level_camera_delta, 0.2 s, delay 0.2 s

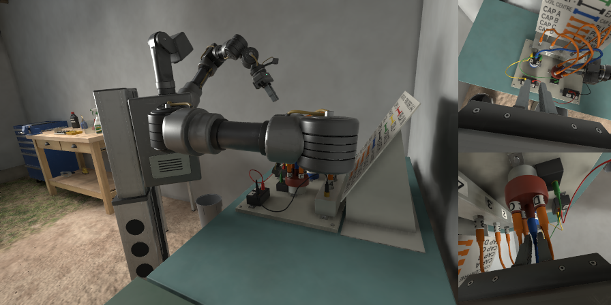R 228 280 874, 44 53 73, -85 0 52, 13. L 195 67 1085, 44 87 -23, -46 0 -89, 18. Base. Camera 1237, -2 26 97, 100 9 0

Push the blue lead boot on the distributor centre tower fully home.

R496496493500500500501 L500500500 B500500500
